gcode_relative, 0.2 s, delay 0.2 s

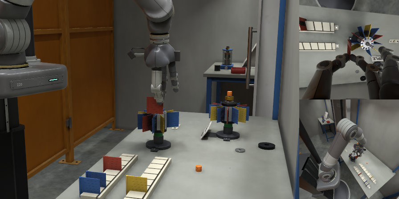R 445 299 1058, -6 11 -99, -39 91 13, 0, tips 0 -10 175, 30 95 176, 0 10 178, -30 103 174. Base. Camera 1181 -691 1296, -61 77 -20, 79 62 0

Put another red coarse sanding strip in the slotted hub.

G91 G1 X0.6 Y33.3 Z-3.1 A0.0 B0.0 C0.0 S0.3
